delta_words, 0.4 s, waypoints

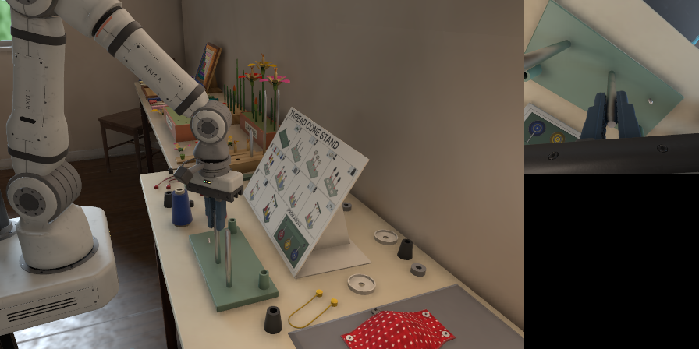R -94 456 754, 0 100 0, -88 0 48, 11. Base. Camera 576, 0 41 91, 100 -1 0

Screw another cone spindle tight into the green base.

R right 0 cw 30 close 11 B500500500
